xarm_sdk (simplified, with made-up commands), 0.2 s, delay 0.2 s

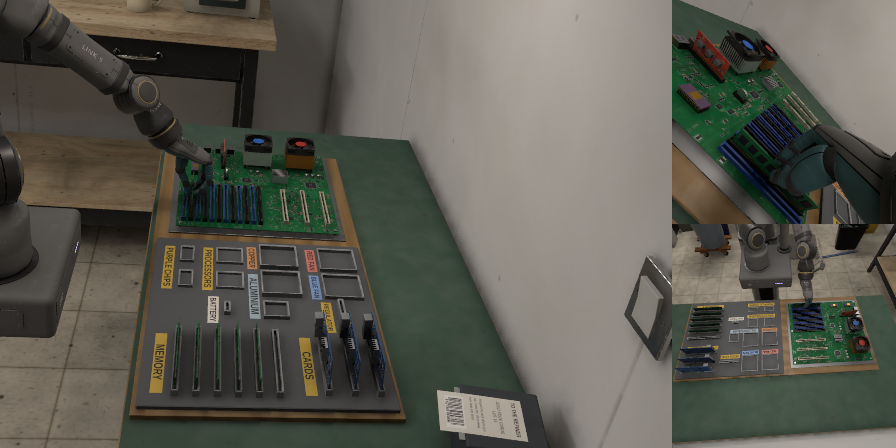R 374 237 51, 0 0 -100, 100 0 0, 0, tips 13 34 104, 19 45 105, 5 45 104. Base. Camera 381 -1149 798, 17 85 -49, 98 -12 13
arm.set_servo_cartesian([373.8, 236.5, 51.2, -180.0, 0.0, 90.0])
arm.set_gripper_position(0)
arm.move_thumb(12.7, 34.1, 103.6)
arm.move_index(19.1, 44.6, 105.3)
arm.move_middle(5.3, 44.8, 104.5)
base.move(0.0, 0.0, 0.0)

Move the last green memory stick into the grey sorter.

arm.set_servo_cartesian([373.5, 236.5, 70.6, -180.0, 0.0, 90.0])
arm.move_thumb(14.9, 51.4, 95.9)
arm.move_index(17.2, 34.5, 100.8)
arm.move_middle(4.5, 36.5, 99.7)
base.move(0.0, -0.1, 0.0)
